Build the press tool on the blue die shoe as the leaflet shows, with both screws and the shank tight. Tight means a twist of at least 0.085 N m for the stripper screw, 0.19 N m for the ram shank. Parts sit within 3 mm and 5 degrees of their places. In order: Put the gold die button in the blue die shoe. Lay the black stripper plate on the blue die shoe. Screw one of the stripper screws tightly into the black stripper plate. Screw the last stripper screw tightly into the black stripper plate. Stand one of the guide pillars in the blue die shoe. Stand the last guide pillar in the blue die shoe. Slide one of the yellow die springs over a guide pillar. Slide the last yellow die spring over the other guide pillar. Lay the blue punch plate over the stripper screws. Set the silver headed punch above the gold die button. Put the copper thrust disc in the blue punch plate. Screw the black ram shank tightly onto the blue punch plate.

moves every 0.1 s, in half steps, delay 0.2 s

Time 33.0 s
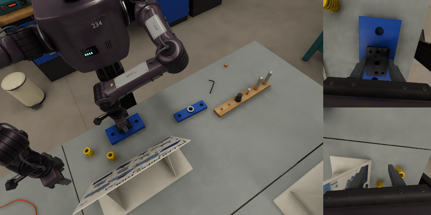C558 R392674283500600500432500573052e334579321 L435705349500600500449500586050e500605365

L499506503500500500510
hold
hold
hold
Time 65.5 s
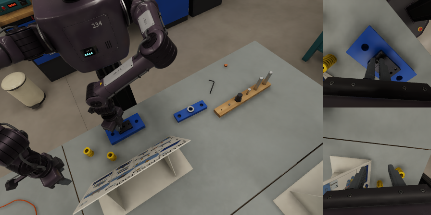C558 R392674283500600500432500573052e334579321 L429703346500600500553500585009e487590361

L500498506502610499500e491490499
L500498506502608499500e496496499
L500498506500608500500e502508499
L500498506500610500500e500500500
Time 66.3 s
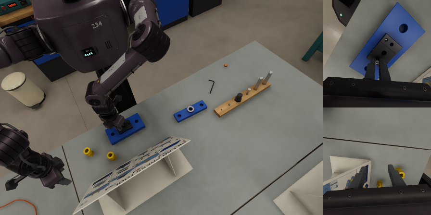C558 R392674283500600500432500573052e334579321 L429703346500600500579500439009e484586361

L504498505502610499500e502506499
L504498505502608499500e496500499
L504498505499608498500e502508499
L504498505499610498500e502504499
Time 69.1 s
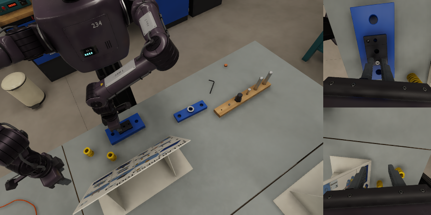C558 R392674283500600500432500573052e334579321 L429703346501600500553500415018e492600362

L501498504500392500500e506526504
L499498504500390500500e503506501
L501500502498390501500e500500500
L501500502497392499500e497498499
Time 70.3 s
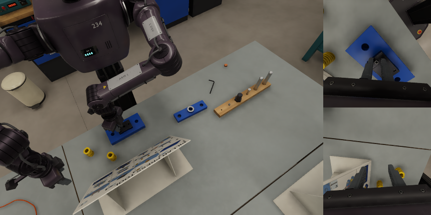C558 R392674283500600500432500573052e334579321 L429703346500600500507500600018e494605363

L501498502500390500500e500500500
L499498503500390500483e500502500
L501498502498390501500
L501500504498398501500e506526506
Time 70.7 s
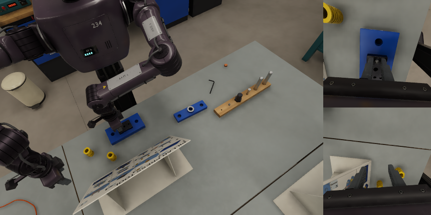C558 R392674283500600500432500573052e334579321 L429703346500600500430500572018e494606363

L501500504500438500500
L501500504500486500500
L501500504500544500500
L501500504500590500500
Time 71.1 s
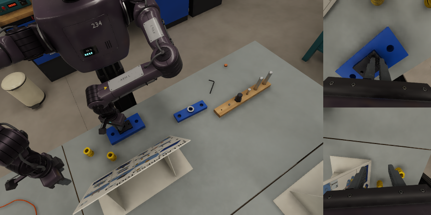C558 R392674283500600500432500573052e334579321 L429703346500600500402500521009e495609364

L501500504502606499500e488464491
L501500504502608499500
L501500504500610500500
L499500504500610500500
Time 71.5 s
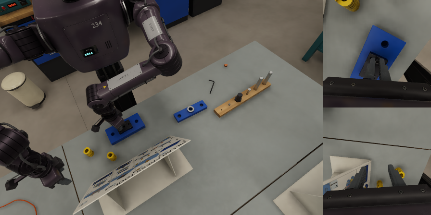C558 R392674283500600500432500573052e334579321 L429703346500600500435500576009e493603362

L499500504500608500500e483464493
L499500504500608500500
L499500504500610500500
L499500504500610500500e475462496
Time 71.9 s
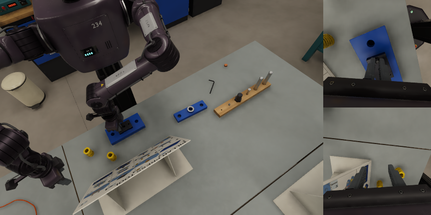C558 R393674283500600500432500573052e334579321 L429703346500600500513500599009e490595361

L499500504500610500500
L500500506500610500500
L500500506500610500500e485488499
L500498506502610499500e502506499
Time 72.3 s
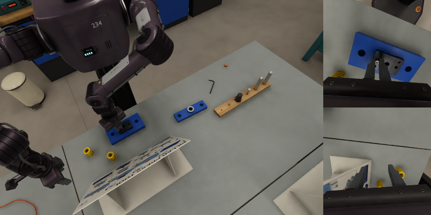C558 R392674283500600500432500573052e334579321 L429703346500600500583500556009e485587361

L502498506502608499500e496502499
L502498506500608500500e496498499
L502498506500610500500e502508499
L502498506502610499500e502506499
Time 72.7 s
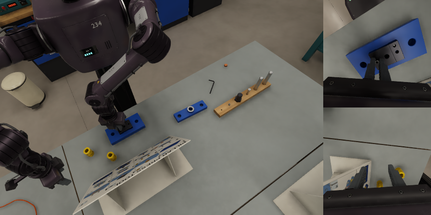C558 R392674283500600500432500573052e334579321 L429703346500600500597500477009e485586361

L502498506502610499500e496500499
L502498506500608500500e500504500
L502498506500608500500e496500499
L502498506502610499500e497502499
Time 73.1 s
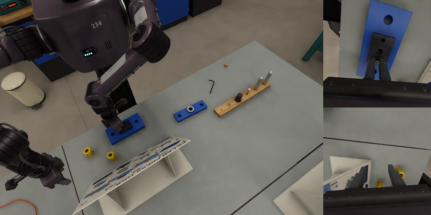C558 R392674283500600500432500573052e334579321 L429703346500600500547500412009e485587361

L501498504502610499500e497502499
L501498504500610500500e500500500
L499498504500610500500e496500499
L500498506502610499500
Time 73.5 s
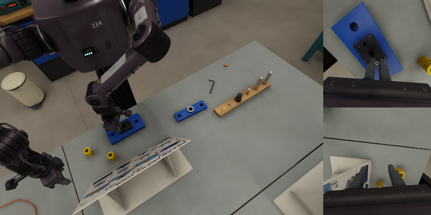C558 R393674283500600500432500573052e334579321 L429703346500600500467500406009e485586361

L502498506502610499500
L501498504500602500510
L501498504500562500508
L503498503500522500500
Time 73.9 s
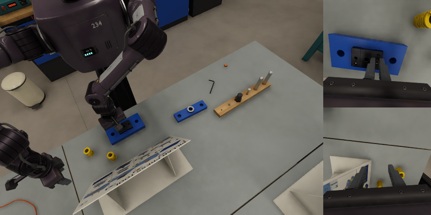C558 R392674283500600500432500573052e334579321 L429703346500600500408500461009e480581361

hold
hold
L501498502
hold
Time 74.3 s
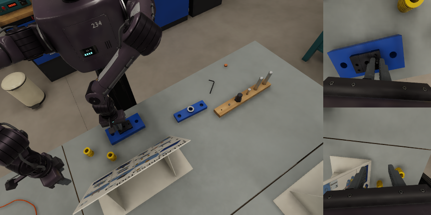C558 R392674283500600500432500573052e334579321 L429703346500600500402500479017e479580361

hold
hold
hold
L501480504500492500509
L508462504500478500500
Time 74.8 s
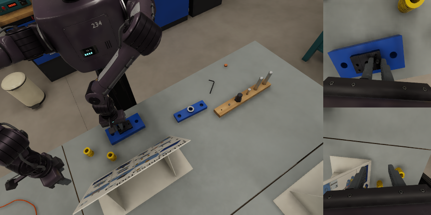C558 R392674283500600500432500573052e334579321 L429703346500600500402500478017e479580361

L528458507499448498500
L550464514500418500500
L575470520498400501500
L594476524500396500500
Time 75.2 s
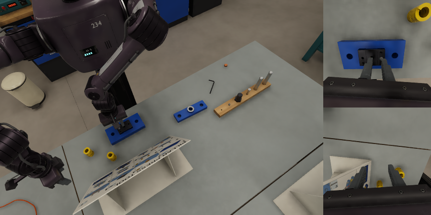C558 R392674283500600500432500573052e334579321 L434695347500600500417501443026e489577364

L601482525500396500500
L602486525500398500500
L603488527500402500500
L605490526500404500500
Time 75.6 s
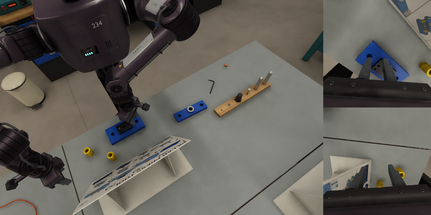C558 R393674283500600500432500573052e334579321 L456691352500600500483500402026e512577375

L605494526500406500500
L605496526500408500500
L605496526500410500500e568528595
L608498527499410498500e561536599
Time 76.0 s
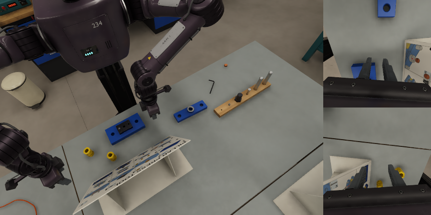C558 R392674283500600500432500573052e334579321 L479689357499600500553500415026e530579393

L608500527499410498500e544524593
L605500526500410500500e536528593
L604500524500410500500e528536590
L605502526502410499500
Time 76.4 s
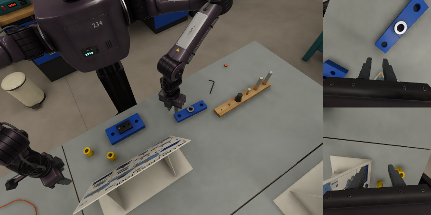C558 R393674283500600500432500573052e334579321 L503689363499600500595501469026e542586416

L605504526501412497500
L604506524499410498500
L604506524499408498500
L602508525500408500500
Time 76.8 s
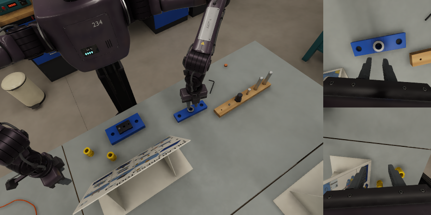C558 R393674283500600500432500573052e334579321 L526690368500600500593500537026e545592433

L602510525500406500500
L602512525499402498500e498504511
L600516524499398498500
L595518521499398498500
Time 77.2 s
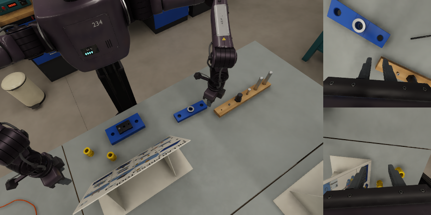C558 R393674283500600500432500573052e334579321 L549693373499600500544500590026e544594441

L580524522502402499500
L565526515499410498500
L539524509499428498500
L517518507499450498500
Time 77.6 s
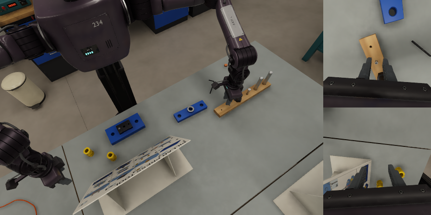C558 R393674283500600500432500573052e334579321 L568698377500600500471500596026e544597440

L503510503499476498500
hold
L498498501500500500500
hold
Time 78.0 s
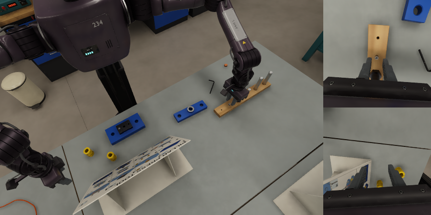C558 R393674283500600500432500573052e334579321 L571701378500600500449500586026e545598439

hold
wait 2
L494496500
hold
hold
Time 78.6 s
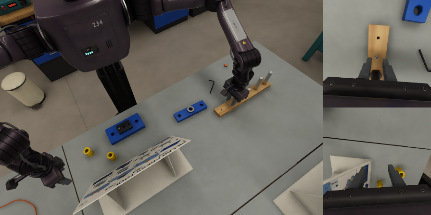C558 R393674283500600500432500573052e334579321 L571701378500600500449500586026e545598439

hold
L498508501
L497520499
L496522499
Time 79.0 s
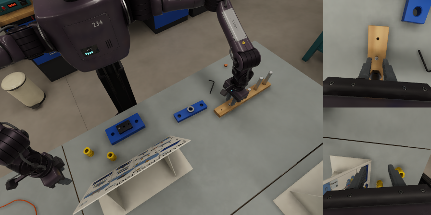C558 R393674283500600500432500573052e334579321 L570701377500600500449500586026e545598438

L496518501500500500474
L499510503
hold
L498500501
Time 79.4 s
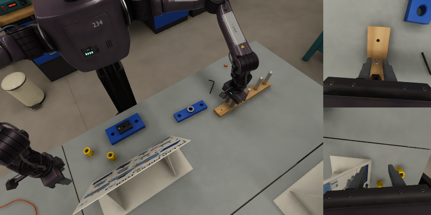C558 R393674283500600500432500573052e334579321 L570706377500600500449500586026e545599437

hold
hold
hold
hold
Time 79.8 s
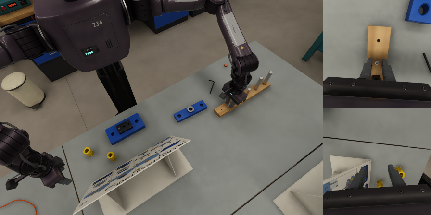C558 R393674283500600500432500573052e334579321 L570707377500600500449500586009e545600437

hold
Re508500497 L497478503e501488497
L494460502
L487450498500498500500
